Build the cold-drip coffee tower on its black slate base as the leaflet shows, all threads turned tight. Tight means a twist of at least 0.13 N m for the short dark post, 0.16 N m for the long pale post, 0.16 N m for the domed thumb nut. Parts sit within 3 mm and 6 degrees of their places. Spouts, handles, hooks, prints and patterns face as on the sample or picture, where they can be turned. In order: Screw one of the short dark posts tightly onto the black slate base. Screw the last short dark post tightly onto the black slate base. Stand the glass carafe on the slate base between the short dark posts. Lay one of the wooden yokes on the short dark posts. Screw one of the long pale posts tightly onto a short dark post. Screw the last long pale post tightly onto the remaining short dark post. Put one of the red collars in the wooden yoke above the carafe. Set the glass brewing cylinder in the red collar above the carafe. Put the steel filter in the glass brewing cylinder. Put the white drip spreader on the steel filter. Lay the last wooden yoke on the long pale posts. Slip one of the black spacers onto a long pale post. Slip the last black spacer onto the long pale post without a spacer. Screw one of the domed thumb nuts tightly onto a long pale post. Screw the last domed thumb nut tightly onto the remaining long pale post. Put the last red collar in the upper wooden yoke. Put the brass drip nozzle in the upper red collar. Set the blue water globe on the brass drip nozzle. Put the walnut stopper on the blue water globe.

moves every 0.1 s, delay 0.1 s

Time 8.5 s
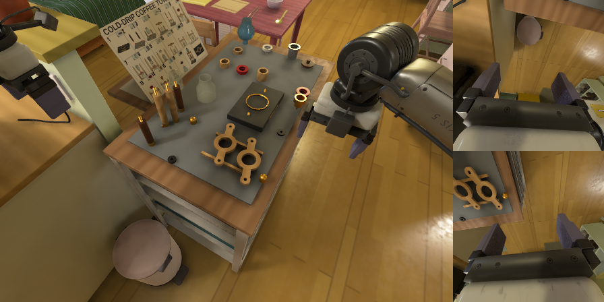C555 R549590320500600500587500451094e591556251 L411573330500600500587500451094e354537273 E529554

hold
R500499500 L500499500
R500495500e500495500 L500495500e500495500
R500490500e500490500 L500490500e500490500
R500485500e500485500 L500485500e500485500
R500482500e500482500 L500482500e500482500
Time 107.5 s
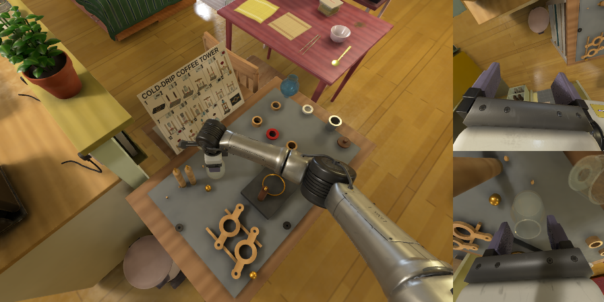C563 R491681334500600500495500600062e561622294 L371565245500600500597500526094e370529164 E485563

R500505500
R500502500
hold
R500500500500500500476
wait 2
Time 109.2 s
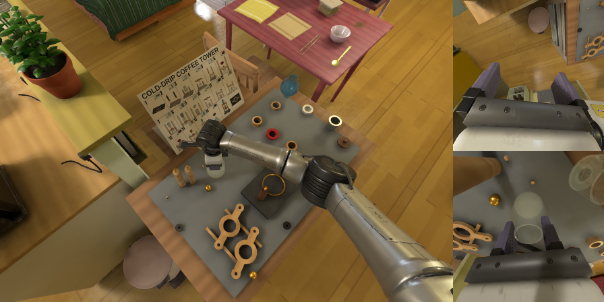C563 R491680334500600500495500600045e562622294 L371565245500600500597500526094e370529164 E485563

R528477508500499500500
R543483510
R556489510499498500500
R560493506499498500500
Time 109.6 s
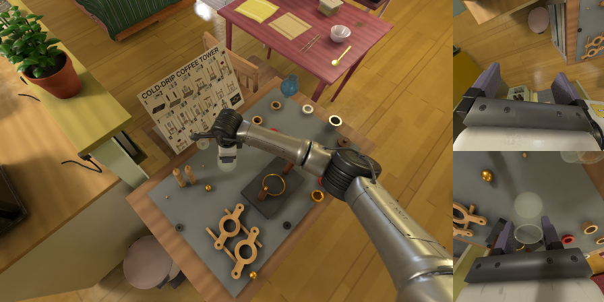C563 R505671337500600500494500600045e574618297 L371565245500600500597500526094e370529164 E485563

R561494495500498500500
R558493482500498500500
R552494469500497500500
R544495461
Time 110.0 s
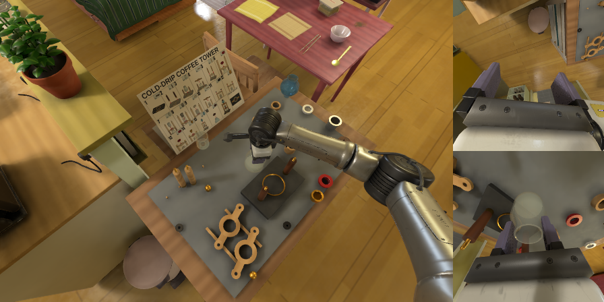C563 R530668333500600500490500600045e598615293 L371565245500600500597500526094e370529164 E485563

R536500461499498499500
R528505468
R517510480500499500500
R508512490
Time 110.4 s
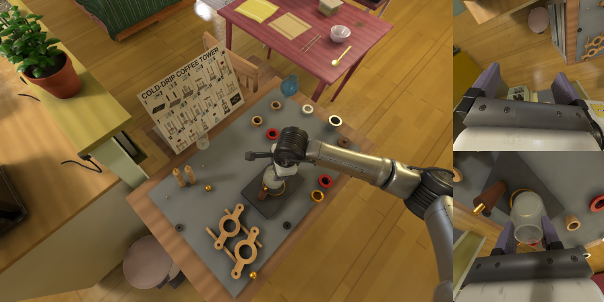C563 R545669318500600500487500599045e616613283 L371565245500600500597500526094e370529164 E485563

R502508497
hold
hold
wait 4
R499503500
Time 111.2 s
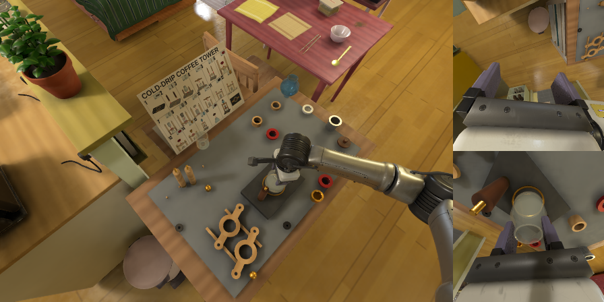C563 R546671317500600500487500599045e619613281 L371565245500600500597500526094e370529164 E485563

R499507500
R499510499
R500510499
R500508500
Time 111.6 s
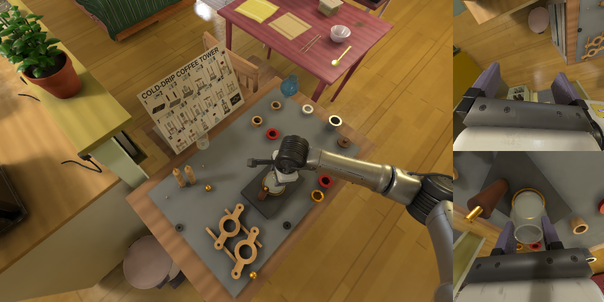C563 R546674316500600500487500599045e618615281 L371565245500600500597500526094e370529164 E485563

R500506501
hold
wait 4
R501502499500500500510
hold
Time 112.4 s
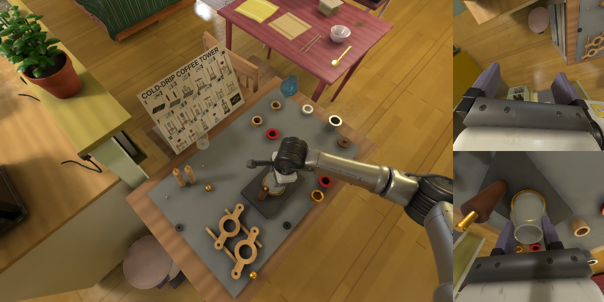C563 R546676317500600500487500599045e617616280 L371565245500600500597500526094e370529164 E485563

hold
hold
hold
R500499501
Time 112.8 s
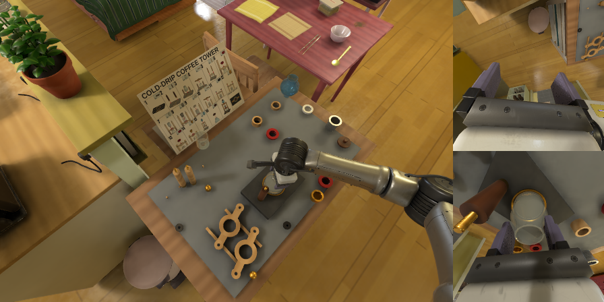C563 R546677316500600500487500599055e617616280 L371565245500600500597500526094e370529164 E485563

hold
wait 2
R500494500
R499488499500500500535
R497481498500499500500
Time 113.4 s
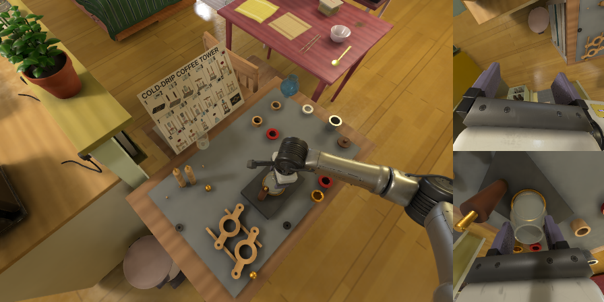C563 R546676317500600500487500599055e618615280 L371565245500600500597500526094e370529164 E485563

R494479495500496500500e501491506
R484482487500490500500
R474490477500484500500
R463498467499478500500
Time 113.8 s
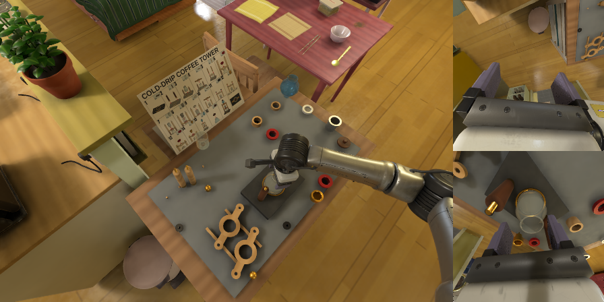C563 R543668314500600501480499598068e617613282 L371566246500600500597500526094e370529164 E485563

R458503463499473500500
R455506461500471500500
R455508461500472500500
R456512461500473500500e461516508
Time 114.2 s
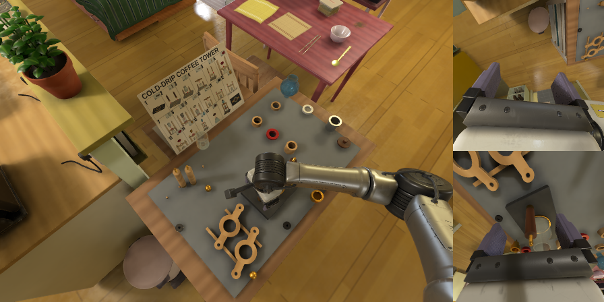C563 R526669299500600500446500584090e606619285 L371565245500600500597500526094e370529164 E485563

R458518463500474500500e460515505
R466527470500478500500e466516499
R475534478499484500500e474516494
R487538488499492500500e485514491
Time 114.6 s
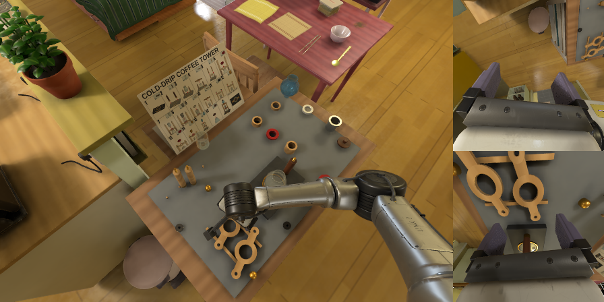C563 R508676284500600501419500558090e590626287 L371565245500600500597500526094e370529164 E485563

R495537496500497501500e493511490
R500528499
R501518500
R500509501
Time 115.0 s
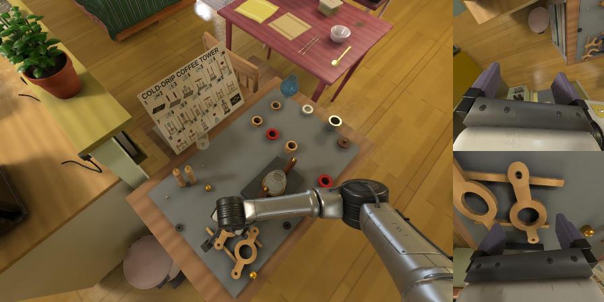C563 R505691280500600500414500551090e585631283 L371566245500600500597500526094e370529164 E485563

R500503500
hold
hold
hold
R500506500
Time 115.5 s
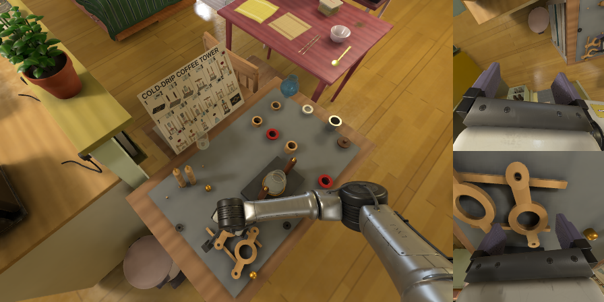C563 R505694280500600500414500551090e585632283 L371566245500600500597500526094e370529164 E485563

R500512499
R500514498
R500511499
R500506501
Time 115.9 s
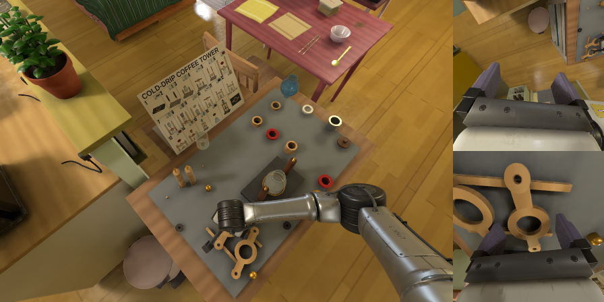C563 R505698280500600500414500551090e584633281 L371566245500600500597500526094e370529164 E485563

R500502501
hold
R499500500500500500470
hold
hold
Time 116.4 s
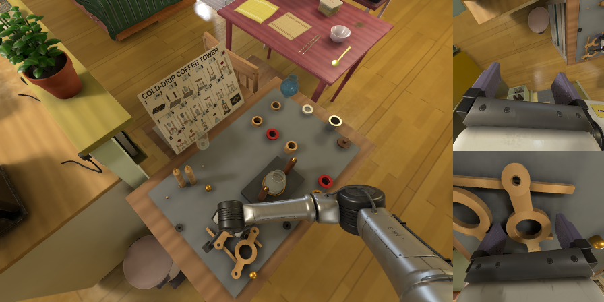C563 R505699280500600500414500551090e584633281 L371566245500600500597500526094e370529164 E485563

hold
hold
hold
hold
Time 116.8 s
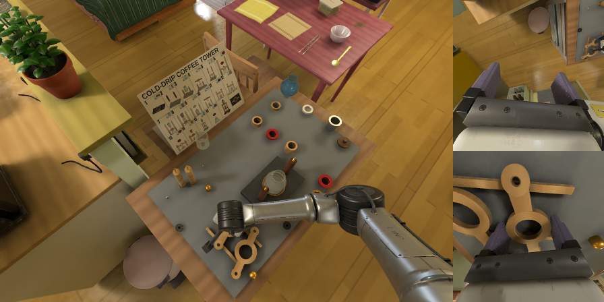C563 R504699280500600500414500551073e584633281 L371566245500600500597500526094e370529164 E485563

hold
R500494500
R500487500
R499478505500497500500
R497473512500491500500
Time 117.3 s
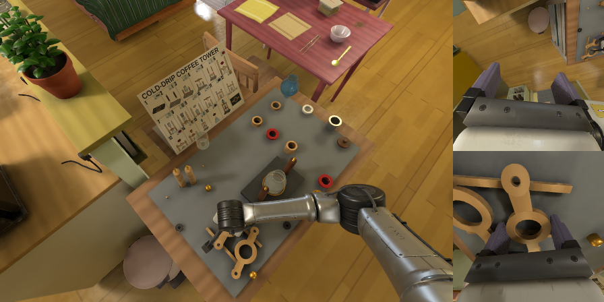C563 R504697280500600500414500551073e584633281 L371566245500600500597500526094e370529164 E485563

R493473528500481500500
R489476542500471500500
R486479552500465500500e483468533
R485481555500462500500
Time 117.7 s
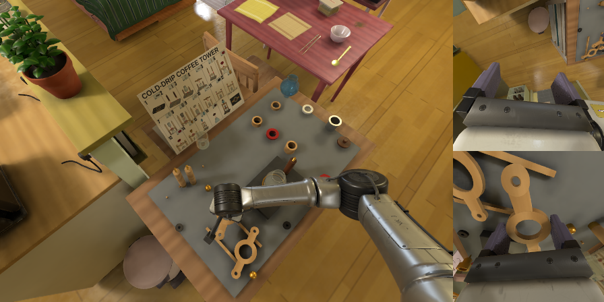C563 R502686291500600500404500527073e582625290 L371566245500600500597500526094e370529164 E485563

R486482556500460500500
R488483554500460500500
R493483548501460500500
R499483541501460500500
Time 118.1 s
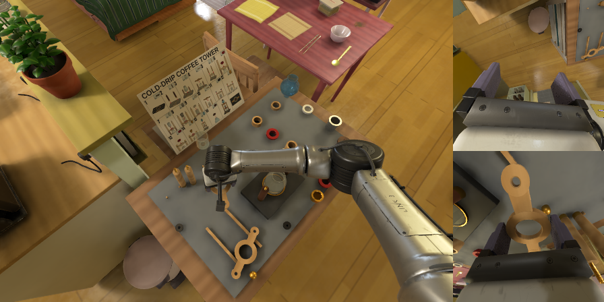C563 R496678314500600499405500470073e574611301 L371565245500600500597500526094e370529164 E485563

R507483531500460500500
R514483524500459500500
R522483516500459500500
R528483508500460500500
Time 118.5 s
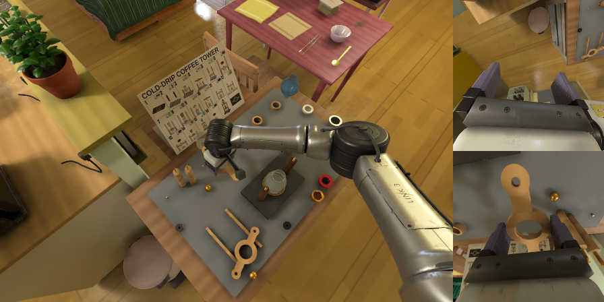C563 R498671329500600500438500422073e573602307 L371565245500600500597500526094e370529164 E485563

R536484499500460500500
R543483492500460500500
R549483485499460500500
R553483481499460500500
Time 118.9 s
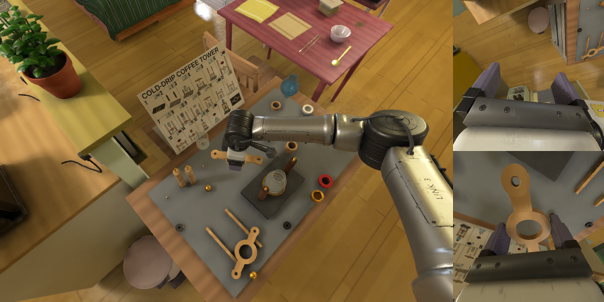C563 R513663329500600501493501400073e588594307 L371565245500600500597500526094e370529164 E485563

R554484479499461500500
R552486479500463499500
R544492482500468499500
R534499485499475500500e530487485
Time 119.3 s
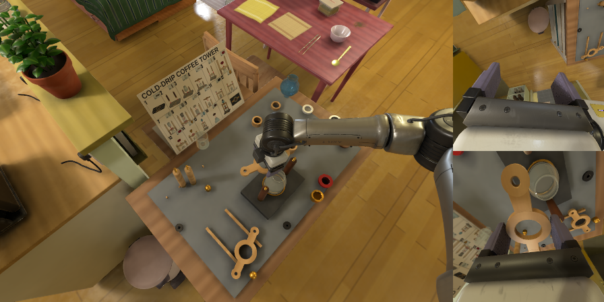C563 R535656321500600500548500412073e611586301 L371565245500600500597500526094e370529164 E485563

R521506491499484500500
R511509496500492500500
R504507498
hold
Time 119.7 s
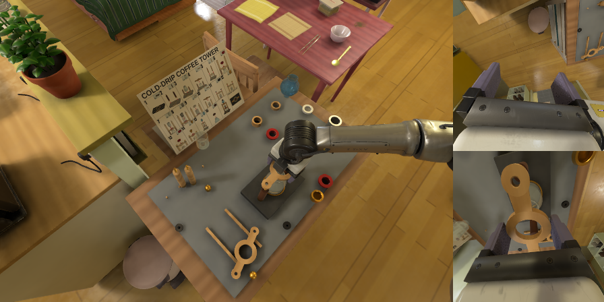C563 R545658317500600500569500428073e619583296 L371565245500600500597500526094e370529164 E485563

R500500501
hold
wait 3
R500504500500499500500
R500507500
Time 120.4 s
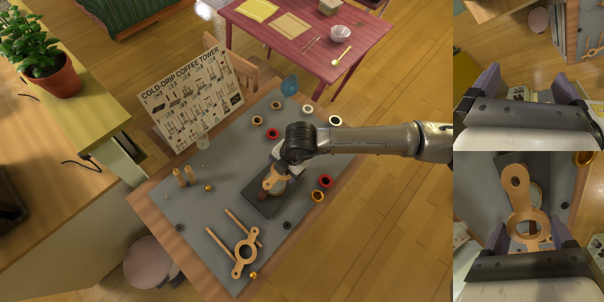C563 R546659317500600500569500428073e619583296 L371565245500600500597500526094e370529164 E485563

R500510500
R500511500
R500513500
R500514500
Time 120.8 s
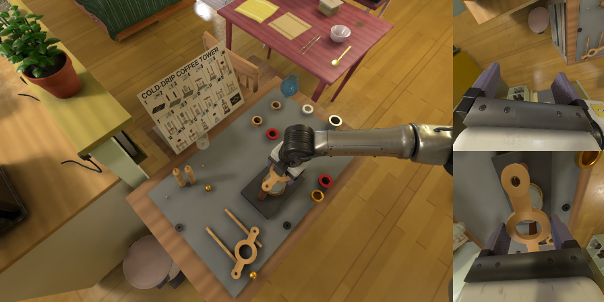C563 R546662317500600500570500429073e619585296 L371565245500600500597500526094e370529164 E485563

R500512500
R500508500
R500504500
hold
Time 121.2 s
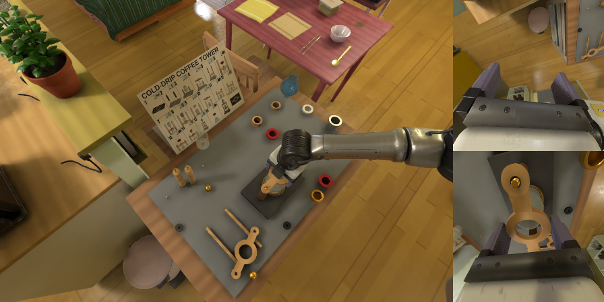C563 R546667317500600500570500429073e617587296 L371565245500600500597500526094e370529164 E485563

hold
hold
hold
R500502500500500500510
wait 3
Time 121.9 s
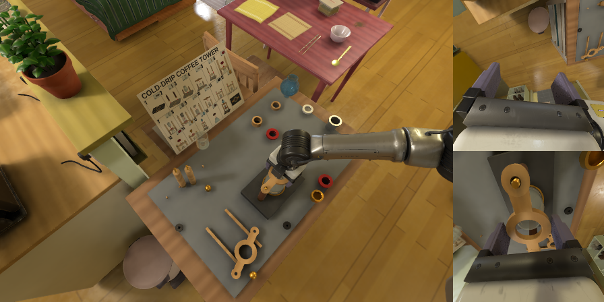C563 R546668317500600500570500429080e617587296 L371565245500600500597500526094e370529164 E485563

hold
hold
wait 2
R500494500
R500488500500500500460
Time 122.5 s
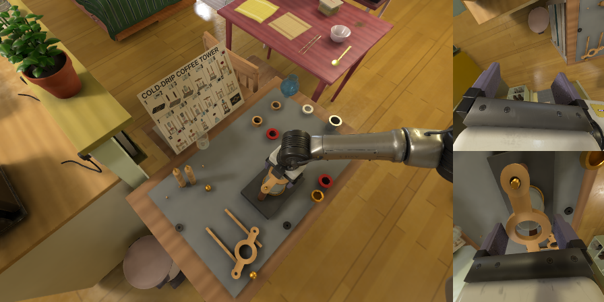C563 R546668317500600500570500429083e617588296 L371565245500600500597500526094e370529164 E485563

R498480500500500500460
R493477500500501500460
R479480501500502500500
R464486501500504500460
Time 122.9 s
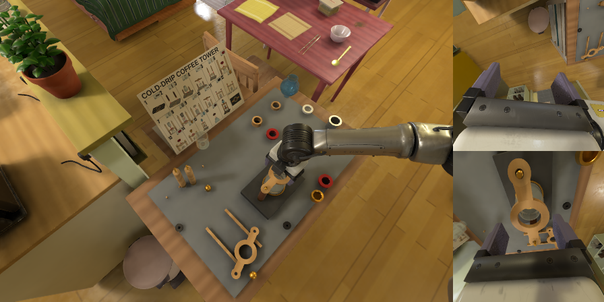C563 R544659317500600500569500428077e618585297 L371565245500600500597500526094e370529164 E485563

R451493502500506500467
R444498502500507500500e451508522
R440500501500507500500e445508521
R439501501500507500500
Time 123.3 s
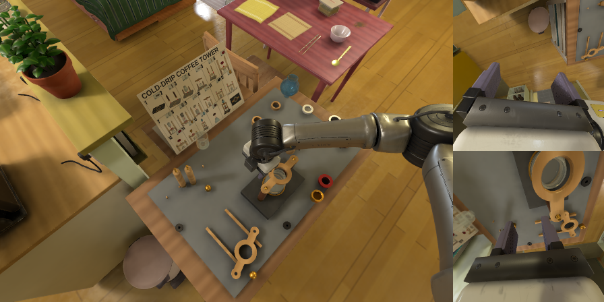C563 R522657317500600500563500422041e603587305 L371565245500600500597500526094e370529164 E485563

R440501501500507500500
R440501502500507500500
R440501502500507500500
R440501501500507500500
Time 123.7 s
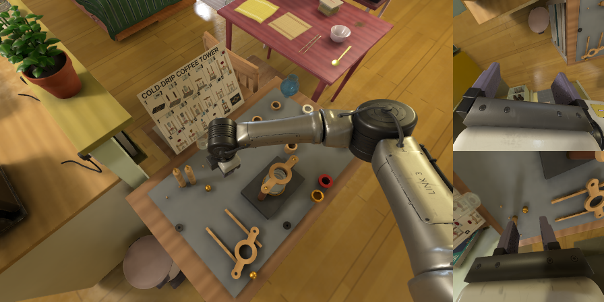C563 R497657318501600500554499416039e578591310 L371565245500600500597500526094e370529164 E485563

R440500501501507501500
R442500502501507501500
R450500502500506500500
R459500501500504500500
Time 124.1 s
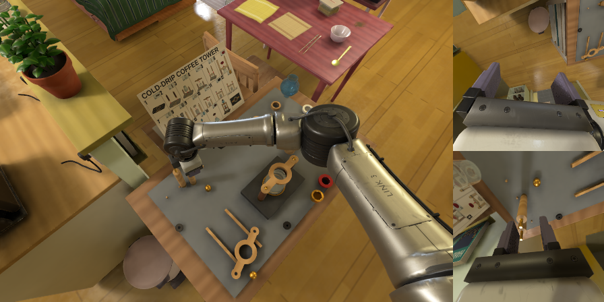C563 R471657319500600500545499411039e553593309 L371565245500600500597500526094e370529164 E485563

R472500501501503500500
R483500501501502501500
R492500501
hold
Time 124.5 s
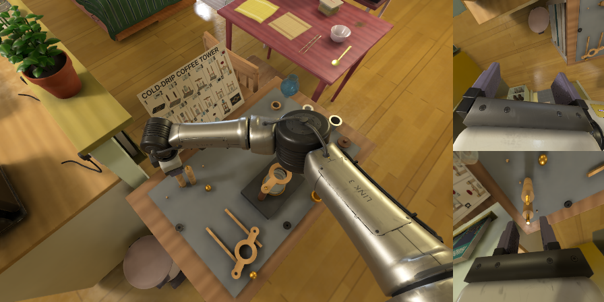C563 R460657319500600500541500409039e540594306 L371565245500600500597500526094e370529164 E485563

R500500500500500500500
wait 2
R500505500
R500512500
R500522499
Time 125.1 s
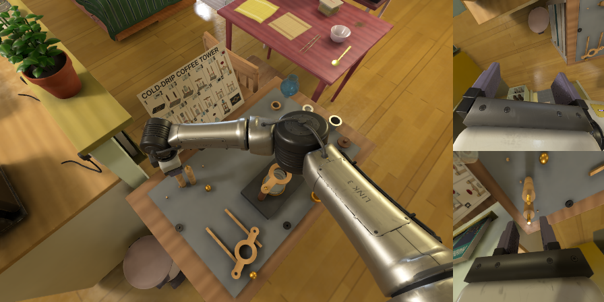C563 R460659319500600500541500409039e539594306 L371565245500600500597500526094e370529164 E485563

R500529500
R500530500
R500527500
R500520500
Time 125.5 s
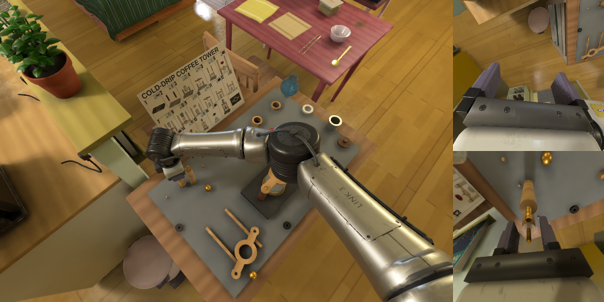C563 R460670319500600500541500409039e537600303 L371565245500600500597500526094e370529164 E485563

R500513500
R500506501
R500502500
hold
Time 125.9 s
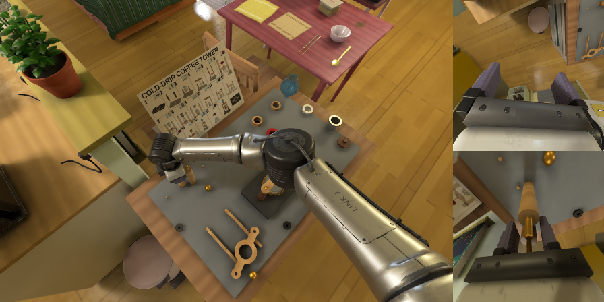C563 R460675319500600500541500409039e535603301 L371565245500600500597500526094e370529164 E485563

R500500500500500500475
hold
hold
hold
hold
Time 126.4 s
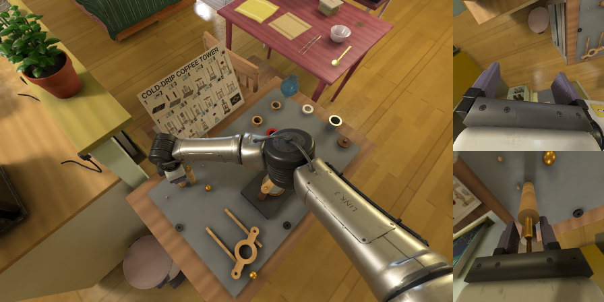C563 R460675319500600500541500409035e535603301 L371565245500600500597500526094e370529164 E485563

hold
hold
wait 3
R500494500
R500486500
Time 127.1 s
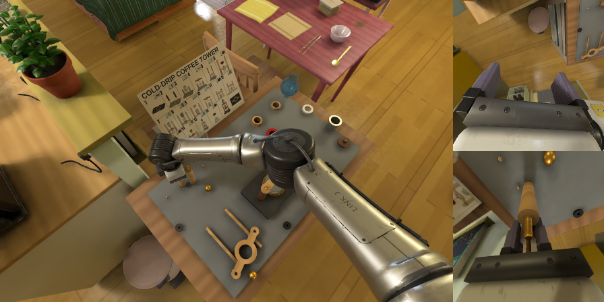C563 R460675319500600500541500409023e535603301 L371565245500600500597500526094e370529164 E485563

R501474500
R503464499500497500500
R510456492500488500500
R520454485500478500500
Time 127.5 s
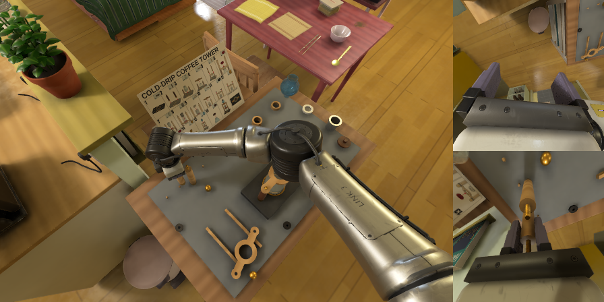C563 R461665319500600500543500410023e538598304 L371565245500600500597500526094e370529164 E485563

R529462479500469500500
R535472475499462499500
R537480473499459499500
R538483474500459499500
